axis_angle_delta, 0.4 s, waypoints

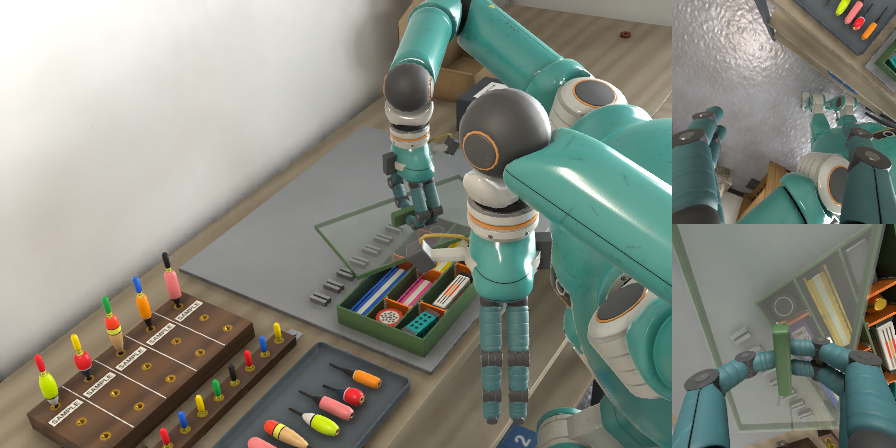R 371 -189 851, 1 0 -100, -52 85 -1, 9, tips 0 -14 128, 12 12 130, -12 12 130. L 267 337 1058, 0 0 -100, 0 -100 0, 126, tips 0 75 145, 12 -74 147, -12 -74 147. Base. Camera 312 943 1626, 13 -82 -56, -99 -10 -9

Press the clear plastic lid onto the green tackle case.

right position: -1.6 7.0 0.0; rotation: 0.01 0.00 1.00 18.7; gripper: 0.0; thumb: 0.0 1.3 -0.8; index: 0.0 -1.2 -0.7; middle: 0.0 -1.1 -0.7
left position: 0.0 0.0 0.0; rotation: -0.92 -0.36 0.13 0.1
base: 0.0 0.0 0.0
